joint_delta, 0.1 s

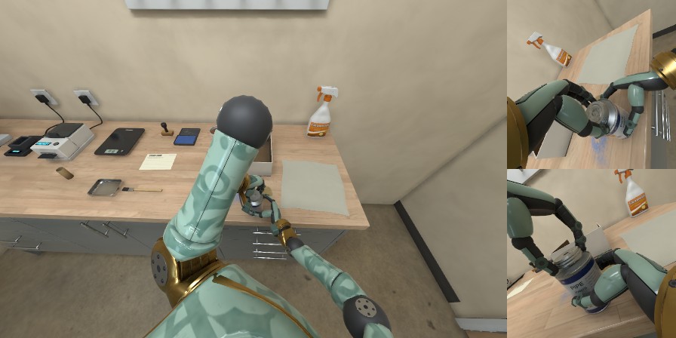R joints 62 -21 57 50 -78 22 64, 325 284 42, -36 90 -26, 93 37 0, 58, tips 13 4 105, 18 75 105, 3 75 105. L joints 142 1 -37 142 131 -46 -151, 325 287 99, 0 0 -100, -100 -6 0, 42, tips 13 -9 105, 18 -63 106, 3 -63 105. Torso joints 775. Camera 110 60 602, 44 48 -76, 73 -68 0

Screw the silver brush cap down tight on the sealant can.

R499496501497504498494486t503542490i499470495m500484497 L495502493500501490503485t500495500i500503500m500501500
